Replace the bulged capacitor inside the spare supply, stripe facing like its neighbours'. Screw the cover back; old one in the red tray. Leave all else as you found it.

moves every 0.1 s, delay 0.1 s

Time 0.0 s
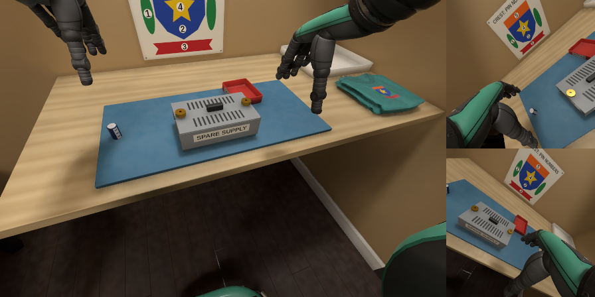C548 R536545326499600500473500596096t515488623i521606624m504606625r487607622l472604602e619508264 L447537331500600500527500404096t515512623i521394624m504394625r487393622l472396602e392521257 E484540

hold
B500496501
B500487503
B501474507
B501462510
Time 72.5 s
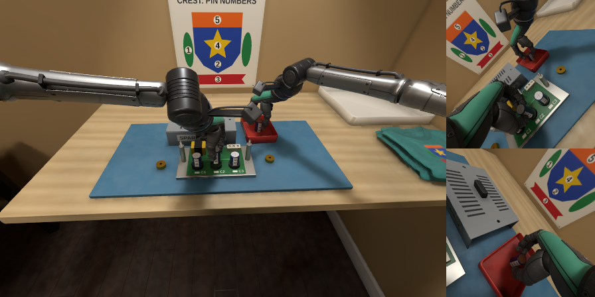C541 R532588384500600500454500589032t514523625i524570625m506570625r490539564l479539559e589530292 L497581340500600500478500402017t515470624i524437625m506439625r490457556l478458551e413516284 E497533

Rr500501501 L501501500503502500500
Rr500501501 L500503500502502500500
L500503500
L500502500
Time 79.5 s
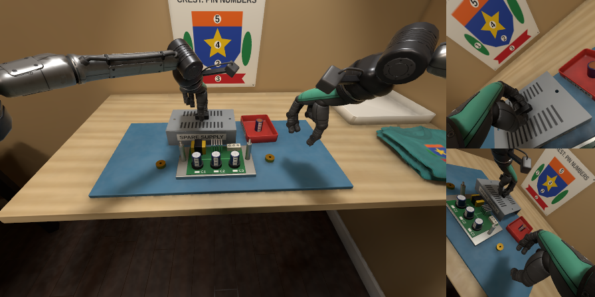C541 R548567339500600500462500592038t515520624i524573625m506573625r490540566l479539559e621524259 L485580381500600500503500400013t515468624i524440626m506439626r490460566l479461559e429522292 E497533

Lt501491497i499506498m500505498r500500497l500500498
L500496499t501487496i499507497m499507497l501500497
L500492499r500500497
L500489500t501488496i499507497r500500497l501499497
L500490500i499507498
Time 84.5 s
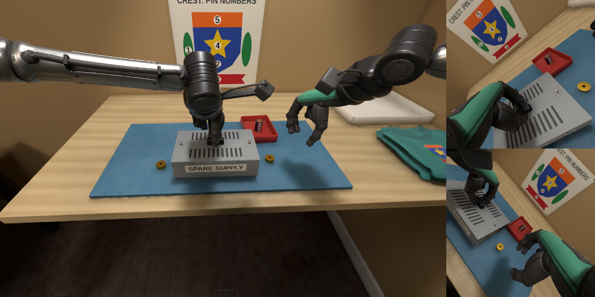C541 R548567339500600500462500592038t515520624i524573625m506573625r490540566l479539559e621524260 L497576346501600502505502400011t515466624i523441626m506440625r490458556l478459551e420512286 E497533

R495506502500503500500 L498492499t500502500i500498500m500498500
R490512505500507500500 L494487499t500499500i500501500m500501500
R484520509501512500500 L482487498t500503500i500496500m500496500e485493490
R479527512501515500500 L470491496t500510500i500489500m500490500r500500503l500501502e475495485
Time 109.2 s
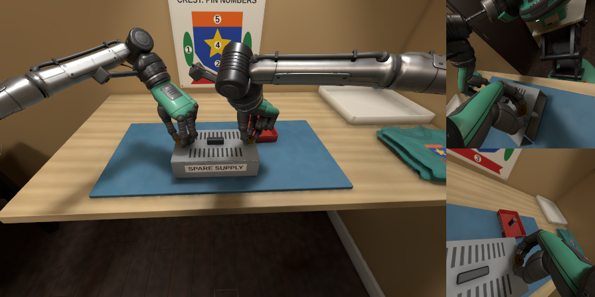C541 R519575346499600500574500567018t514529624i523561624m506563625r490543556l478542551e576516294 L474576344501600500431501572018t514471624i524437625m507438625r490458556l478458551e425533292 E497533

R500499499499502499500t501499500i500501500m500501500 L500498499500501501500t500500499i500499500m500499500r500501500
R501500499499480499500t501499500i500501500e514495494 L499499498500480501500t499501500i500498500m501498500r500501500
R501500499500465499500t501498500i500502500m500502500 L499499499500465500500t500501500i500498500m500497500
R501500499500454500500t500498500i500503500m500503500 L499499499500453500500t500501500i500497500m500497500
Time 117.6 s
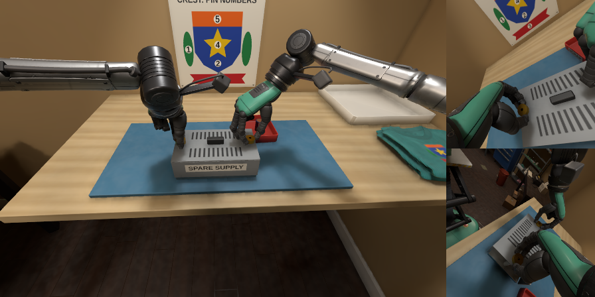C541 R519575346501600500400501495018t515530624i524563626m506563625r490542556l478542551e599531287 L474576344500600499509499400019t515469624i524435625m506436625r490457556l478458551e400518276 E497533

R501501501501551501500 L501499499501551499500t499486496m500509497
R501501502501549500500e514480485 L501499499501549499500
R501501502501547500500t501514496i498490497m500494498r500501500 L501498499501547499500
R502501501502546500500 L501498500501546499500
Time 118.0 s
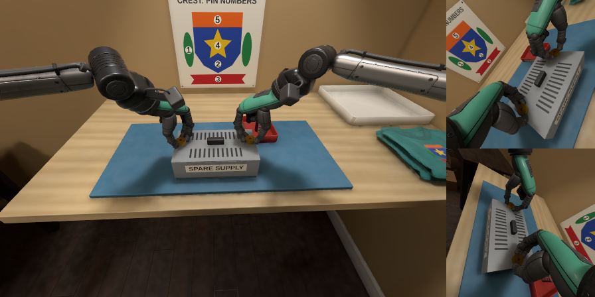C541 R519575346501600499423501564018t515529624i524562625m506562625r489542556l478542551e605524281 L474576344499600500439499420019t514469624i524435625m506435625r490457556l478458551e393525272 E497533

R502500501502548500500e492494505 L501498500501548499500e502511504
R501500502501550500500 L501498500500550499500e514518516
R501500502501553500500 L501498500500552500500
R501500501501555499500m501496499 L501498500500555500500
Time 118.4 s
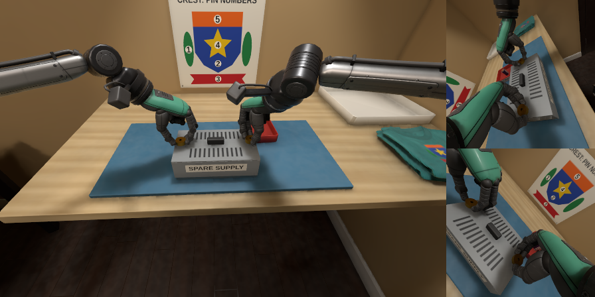C541 R519575346499600499483500599018t515528624i524561625m506562625r490543556l478542551e599520285 L474576344500600500402500479019t513469624i524436625m506435626r490457556l478458551e400532279 E497533

R501500501501556499500e456488523 L501498500501556500500e544505531
R500499501501556499500e451487521 L501498500501556500500
R500499500501553499500t503514496i499494497m500497498 L501498500501553501500
R500499500500547499500t503510498i499496499m500497499e457490511 L502498500500546501500t501488497i499504499m500507497
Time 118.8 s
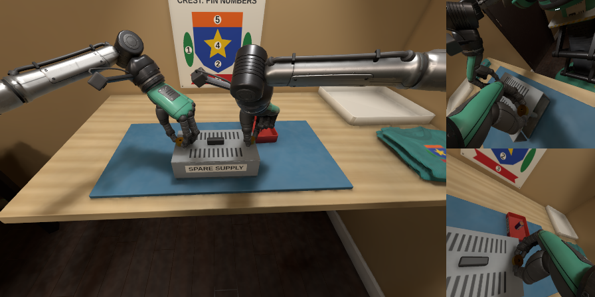C541 R519575347500600500560500580018t512528624i524560625m507562625r490543556l478542551e580517293 L474576344501600500418500558019t513470624i523437624m506436625r490457556l478458551e420534290 E497533

R500499500500526500500t502503500i500499500m500499500 L501498499500526501500t500496499i500501500m500502499
R500499500500503499500t501499500i500501500m500499500 L501498499500503501500t499500500i500499500m500499500
R500499499499482499500t502499500m500501500 L501498499501482501500t499500499i500498500m500497500e480497493
R500500499499466500500t501498500i500502500m500502500 L500499499500466501500t499500499i500497500m500497500
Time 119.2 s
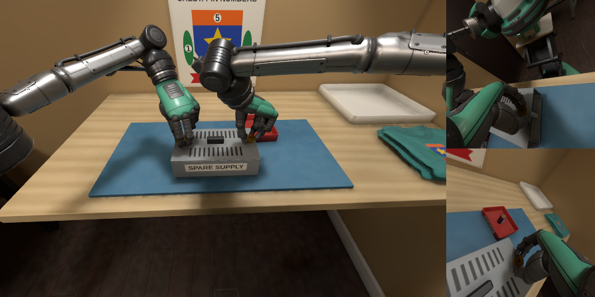C541 R519575347500600500579499561021t512526624i524561625m506563626r490543556l478542551e576513293 L475575344500600499436501577022t514473625i524436625m506436625r490457556l478458551e423533291 E497533

R500500499499454500500t501498500i500503501m500502500e539499485 L499499499500454500500t500501499i500497500m500496500
R501500499499447500500t500495500i500508501m500506500r500499501l500499501 L499501499500447500500t500504500i500495500m500495500r500501501l500501501e448500473
R501500499499444500500t501495500i500508500r500500503 L499499499500444499500t501505500i500497500r500501502
R501499499500444500500t502498500r500499504l501498505 L500499499500444499500t501503501i500498501m500498500r500502506l501502505e459490469
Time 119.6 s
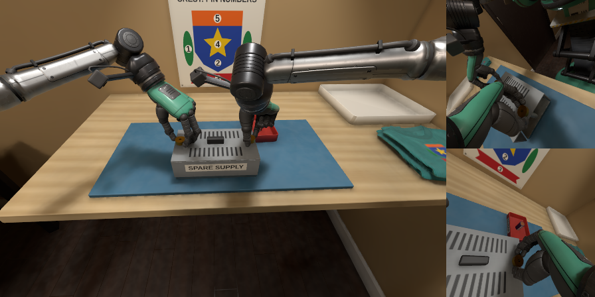C541 R519575346501600499522501598030t513522624i524566626m506568626r490542557l478541551e594515286 L474576344499600500402499519029t513475624i524432625m506430625r490457556l478459551e403533281 E497533

R501501499500446500500t502501500m500502500r501497505l501499504 L500501499500446499500i500499501r500501504l501501504
R501500499499449501500t501503500r500498506l501498504e525514485 L500500500500449499500t501500500r500501507e484492485
R501500500499452501500r500499505l500500504 L500500500500452499500r500501505l500501504e488479484
R500500500499453501500t500501500l500500504 L500500499500454499500r500501503l500501504
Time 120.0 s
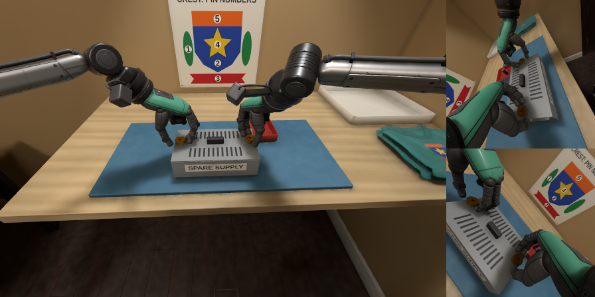C541 R519575346501600500447501585033t515522624i524570625m506571626r490540563l479539556e604521280 L474576344499600499417499444033t514477624i524430626m506429625r490459563l479460556e394527272 E497533

R500499500499453501500r500500502l500500502 L500500499500454500500r500500502
R500499500499452501500l501500501e493531512 L501501500499453500500e508494507
R500500500499451501500 L501500501500451500500
R500501500499448501500 L500501501500448500500
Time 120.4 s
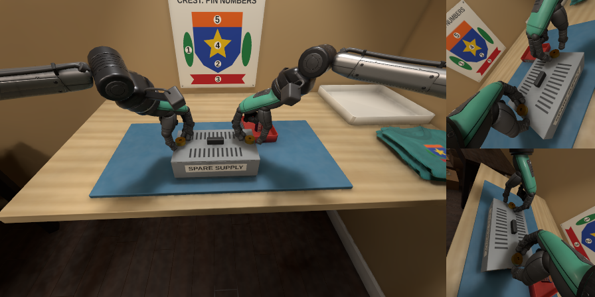C541 R520575346501600500405501532032t515523624i524570625m506571626r490540566l479539559e602532285 L474576344500600499472500404033t515477624i524430626m506429625r490460566l478461559e397521274 E497533

R500498500500445501500 L500500501500445501500
R499499499500444500500 L500500500499444501500e542489528
R499500499499444500500t500502500i500498500m500497500e446498525 L500499500499444501500t500499500i500503500m500502500e547487525
R499500500499446500500t500505500i500495500m500494500 L500499500499446501500t500496500i500506500m500505500
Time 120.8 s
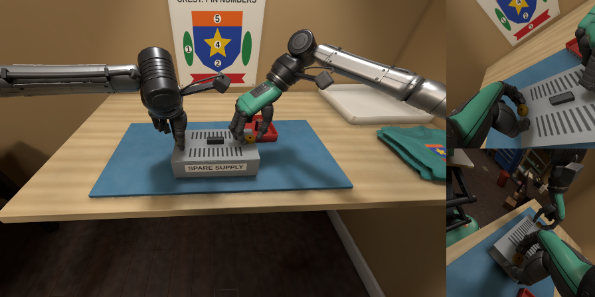C541 R519575346500600500411500454032t515523624i524570625m506571626r490540566l479539559e584535295 L475576344501600500549500413033t515477624i524430626m506429625r490460566l478461559e413517284 E497533

R499499500500452499500 L500500500499451501500m500505500e542495517
R500499500500472499500t500504500i500495500m500494500 L500500499499471501500t500496500i500505500m500505500e526494508
R500499499500495499500t500504500i500496500 L501499499499495501500t500496500m500504500e508492500
R501500499501517498500t500503499i499499500m500498499 L501500498499517500500t500501500i500501500m500501500
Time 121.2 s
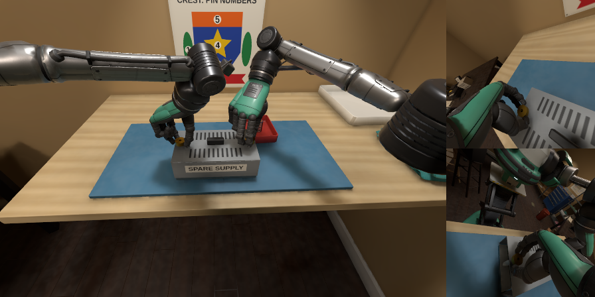C541 R519575346499600499448499415022t515527624i524565625m506564626r490540566l479539559e571534299 L475575344500600500587500451023t515473624i524436626m506435625r490460566l478461559e424514288 E497533

R501499500501533499500t501510498i499497499m500496498r500501498l500500498e536499491 L500499498500533500500t501496499i499504499m500502499r500500499e474494488
R501500500501545499500t502515495i498494498m499492496r500500497 L500500498500545500500t501489497i499508497m500505497r500500497l501499498
R501500500501552500500t502515495l501500497 L501500499500552500500t502484496i499510497m499507497
R501500500501556500500t501516495i499492497m499490496r500500497e552497474 L501499499500555499500t501486496r500500497l501499497
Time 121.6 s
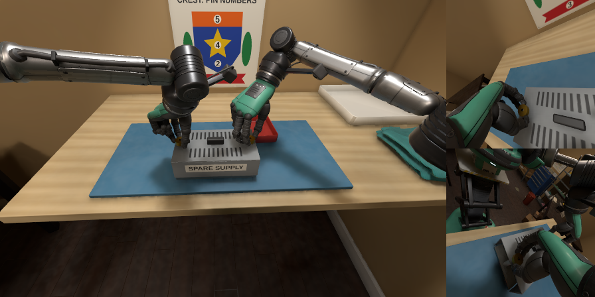C541 R519575346501600500413501452019t515530624i523564625m506564625r490540564l479539558e588535293 L474576344499600500551500414020t516471624i524436626m506437625r490460564l479461558e410514281 E497533

R501500500501557500500t501515496r500500497l501501497 L501499498500556499500t501486496i498510497m500507498r500500497
R501500501501555501500r500500497e535487475 L501499498501554499500l500500498
R501500501501552501500i499492498r500500497l500500498 L501499499501551499500i498511497m500508497r500500497l500500498
R501500500501549501500r500500497l500500498 L501498499500548499500l500500498
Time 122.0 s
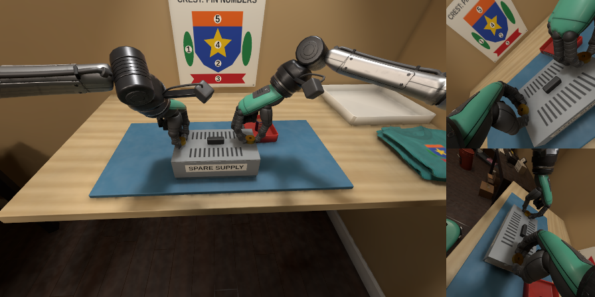C541 R520575346501600499405501530018t516530624i524563625m506563625r490540560l479540554e604530283 L474576344499600500473500404019t515469623i524436626m506436625r490460561l479460555e396521272 E497533

R501500501502547500500 L501498499500546499500
R501500501501546500500 L501498499500545499500r500499497l500499498e499515503
R500500501501547500500t500516495m500493498r500501498l500501499 L501498499500546499500e506512509
R500500501501548500500e485495511 L501498499500547499500
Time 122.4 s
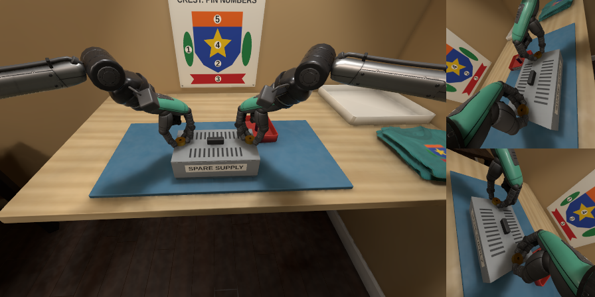C541 R519575346500600499445501584018t516530624i525563625m506562625r490540558l479540553e604523281 L474576344499600500418499442018t515469623i524436626m505436625r490459558l478459553e395527273 E497533

R500499501501550500500 L501498499500550500500r500499498l500499498
R500499501501554500500r499501499l500501499 L501498499499553500500e532511528
R500499502501556500500e458488523 L501498499499556500500
R500499501501557500500e451485522 L501498499500557500500r499499500
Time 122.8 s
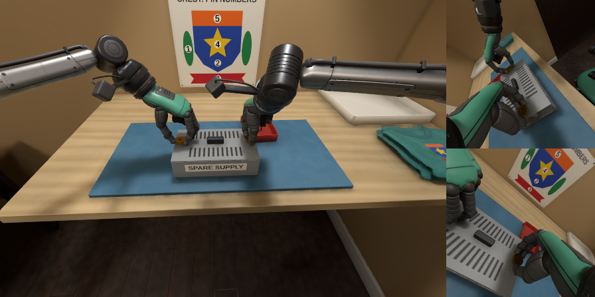C541 R519575346499600500517501598018t513529624i524561625m506561625r490541556l478541551e592521289 L474576344499600500401499514018t515470624i524437626m505437625r490458556l478458551e407532284 E497533

R500499501501555499500t504517496i498496499m500495498r500502499 L500498499501554500500
R500499500500551499500t505515496i499497499r500501500e454494515 L500498500500550500500t502487496i499508497
R500499500500533499500t502507499i500499500m500498499e468491508 L500498500500533501500t501494499i499503499m500503499
R500499500500510499500t500499500i501500500m500499500r500499500 L500498499500510501500t499500500i500499500m500499500r501501500
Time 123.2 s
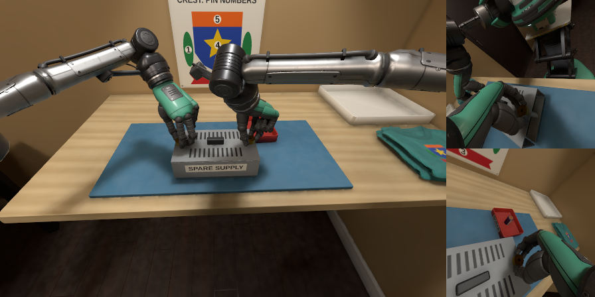C541 R519576346499600500580500560018t512528624i524561625m505562625r490542556l478542551e575517295 L474576344501600500438501578018t515471624i524438625m505438625r490457556l478458551e427532292 E497533

R500499500499488499500i500501500m500501500r500499500 L500498499500487501500t499501500i500499500m500498500
R500499500499470500500t501499500i500502500m500502500e523496492 L500498499500470500500t499501500i500498500m500498500e467499489
R500500500499457500500t501499500i500503500m500502500 L499500499500457500500t500501500i500498500m500497500
R501500499499449500500t500497500i500504500m500504500 L499500499500448500500t500503500i500496500m500496500
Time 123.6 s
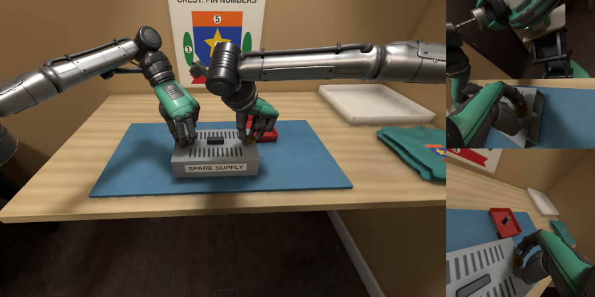C541 R519575347500600500563500578023t512525624i524562625m505563626r490541556l478542551e583516292 L474576344500600500420500560023t514473624i524435626m505435625r491458556l478458551e415532288 E497533

R501500499499445500500t501496499i500506500m500507499r500499504l500498504e546506479 L500499499499444499500t501504500i500494500m500495500r500501504l500502504e450496470
R502500499499444500500m501506500l500499503 L501499499500444499500t501503500m501496500l500501503
R501500499499446500500t502500500i500504501r500499507l501498506 L500500499500446499500r499501507l501502506
R501501499499449500500e526513484 L500500499500450499500e477480476
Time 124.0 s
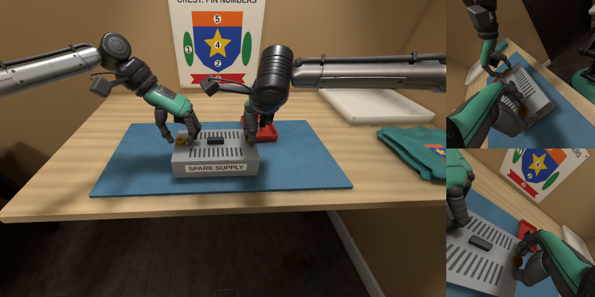C541 R519575346501600500488500599033t514521624i524568625m506570625r490540560l478540554e601520283 L474576344499600500401499484032t515476624i524429626m506430625r491459560l478460554e397529276 E497533

R500500500499452500500r500500504l501499504 L500500499500453499500r500500504l500500503
R500499500499455501500r500500502e509507495 L501500499500455499500i500501500r500500502l500500502e494474487
R500500499499456501500i499500500r500500502l500500502 L501500499500456499500r500500502l500500502
R500500500499455501500e498524507 L500500500500456500500e507484502
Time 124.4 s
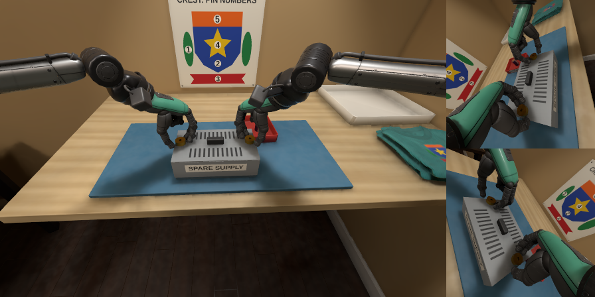C541 R519575346501600500427501569033t514523624i524570626m506571626r490540565l479539559e605524280 L474576344500600500434500425032t515477624i524429626m506429625r490460565l478460558e394518271 E497533

R500500500499453501500 L500500501500454500500e511496510
R500500500499451501500e481523518 L501500501499451500500
R500499500499448501500 L500500501499447500500
R500501500499445500500 L500501501499445501500
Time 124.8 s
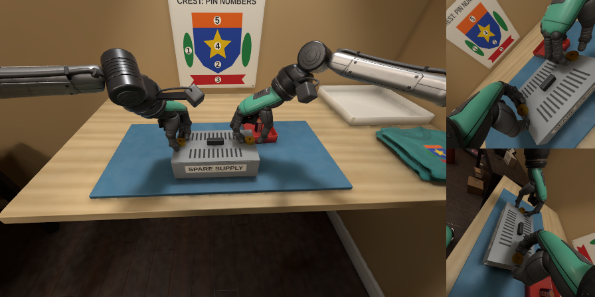C541 R520575346501600500400501506033t514523624i523570626m506571626r490540566l479539560e597534288 L474576344501600500498500400032t515477624i524430626m506429625r490460566l478461559e402516277 E497533

R499499500500443500500e451501526 L500499501500444501500e544488527
R499499499500444500500t501504500i500494500m500495500e446493523 L500500500499444501500t500496500i500505500m500504500e549487524
R499498499500448500500t501505500m500494500 L500499499499447501500i500506500m500505500
R500499499499458499500i500494500m500494500 L501500499499458501500t500496500i500506500
